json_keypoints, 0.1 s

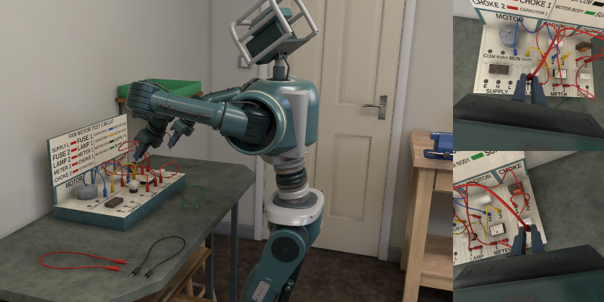R 527 -272 193, 55 -4 -83, -8 -100 0, 11. L 531 7 217, 57 -8 -82, -15 -99 0, 11. Base. Camera -290 1482 701, 30 -91 -27, -95 -32 1
{"right": {"points": [460.8, -266.8, 292.9, 528.5, -256.0, 193.2, 526.1, -287.4, 193.2]}, "left": {"points": [462.4, 17.0, 315.2, 528.6, -8.7, 217.2, 533.4, 22.4, 217.3]}, "base": [0.0, 0.0, 0.000]}

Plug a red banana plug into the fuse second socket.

{"right": {"points": [457.3, -268.7, 260.6, 524.9, -265.3, 161.0, 523.0, -285.2, 161.0]}, "left": {"points": [461.8, 3.0, 281.8, 529.2, -17.6, 184.1, 532.3, 2.2, 184.1]}, "base": [-0.1, 0.0, 0.000]}
